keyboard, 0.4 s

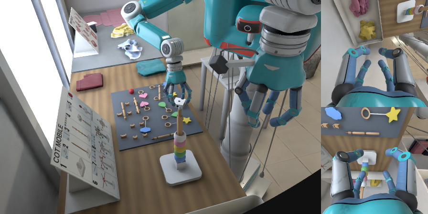R 41 579 774, 7 95 -32, 87 -22 -44, 67, tips 0 -40 123, 41 0 123, 0 40 123, -41 0 123. L 165 276 313, 0 100 0, -73 0 68, 30, tips 0 22 123, 22 0 123, 0 -22 123, -22 0 123. Base. Camera 771, -4 62 78, 100 6 0

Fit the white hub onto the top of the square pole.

R> d8 f45 w92 i8 q3 j3
